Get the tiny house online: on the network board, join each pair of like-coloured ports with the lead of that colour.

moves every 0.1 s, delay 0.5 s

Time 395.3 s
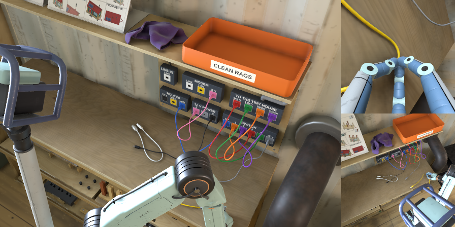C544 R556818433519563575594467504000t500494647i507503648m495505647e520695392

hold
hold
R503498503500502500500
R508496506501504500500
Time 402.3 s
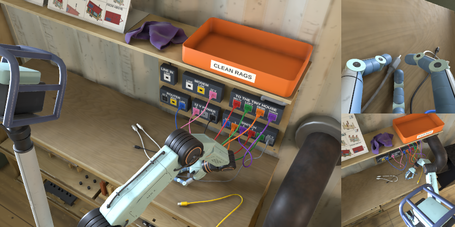C544 R510818482418556513490463592025t500479646i518511646m484511646e515720437

Rt500502499i503502502m501495499
Rt500503499i502501501m502494498
R500499501i499500500m504493497
R500497500t500504498i497498498m505492496
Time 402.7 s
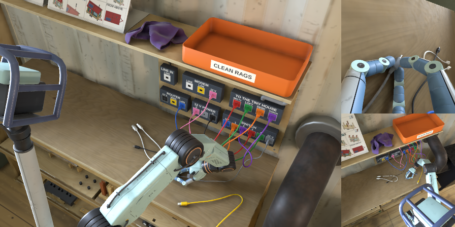C544 R510819481418556513490463592008t500486645i508505643m491508644e515721437

R500497500t500504498i498499499m504493497
R500498500t500501499i503502501m500496499
Ri504503503m499496500
hold
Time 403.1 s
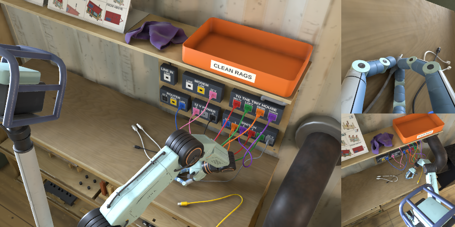C544 R510819481418555513490463593007t500487645i507504643m491509644e515721437

R500498501t500503499i502501501
R501491503m502497499
R502482505501501500500
R502470506503506501500
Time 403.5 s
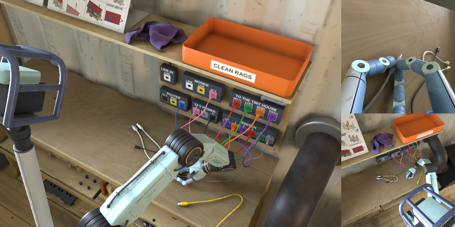C544 R510818481418556513490463593006t500485645i506504642m491508644e515720437

R500461505506513501500
R499458504508519501500
R498459504508522502500i499499500m504497498
R498463504508524502500
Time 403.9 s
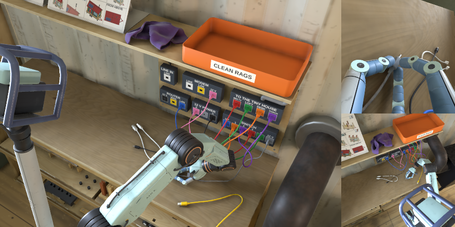C544 R510816482418555513490463593010t500485645i509506644m489507645e514719437

R497465504508524502500m503498498
R496465504507524501500m502497498
R495465504506525500500t500503499m503496498
R495466505506525499500m502497498
